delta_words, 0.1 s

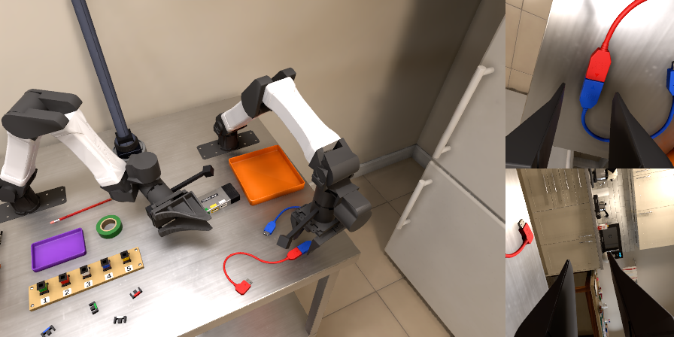R -102 663 470, 65 1 -76, 2 -100 1, 36. L 121 730 453, -3 100 2, -59 -3 81, 47. Camera 1601, 0 72 69, 100 0 0

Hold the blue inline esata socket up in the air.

R right 0 L right 0 tipaway 0
